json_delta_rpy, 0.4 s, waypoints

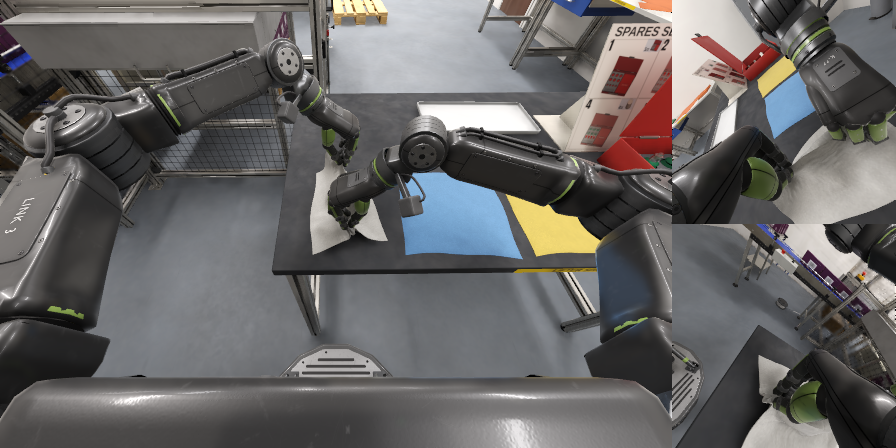R 393 -24 48, 0 0 -100, 10 100 0, 0, tips 15 38 125, 22 51 126, 5 51 126, -12 47 122, -28 49 110. L 537 -11 93, 0 0 -100, -1 100 0, 0, tips 17 -45 121, 18 -56 127, 3 -43 123, -12 -47 122, -28 -49 109. Base. Head 0 55. Camera 96 -1 471, 57 0 -82, 0 -100 0

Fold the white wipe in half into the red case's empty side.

{"right": {"position": {"x": -1.6, "y": 2.9, "z": 24.3}, "rotation": {"roll": 0.0, "pitch": 0.0, "yaw": 1.5}, "thumb": {"thumb_x": 4.7, "thumb_y": 32.9, "thumb_z": -15.7}, "index": {"index_x": -3.1, "index_y": -19.1, "index_z": -8.8}, "middle": {"middle_x": -0.2, "middle_y": -8.7, "middle_z": -4.4}, "ring": {"ring_x": 0.0, "ring_y": -0.2, "ring_z": -0.1}, "little": {"little_x": 0.0, "little_y": -0.1, "little_z": 0.0}}, "left": {"position": {"x": -0.1, "y": 0.0, "z": -0.1}, "thumb": {"thumb_x": 1.9, "thumb_y": -19.7, "thumb_z": -10.2}, "index": {"index_x": 1.7, "index_y": 21.2, "index_z": -8.9}, "middle": {"middle_x": 1.2, "middle_y": 4.7, "middle_z": -2.9}, "ring": {"ring_x": 0.0, "ring_y": -0.5, "ring_z": -0.1}, "little": {"little_x": 0.1, "little_y": 0.0, "little_z": 0.0}}, "base": {"forward": 0.0, "left": 0.1, "turn_left": 0.0}, "head": {"pan": 0.1, "tilt": -0.1}}
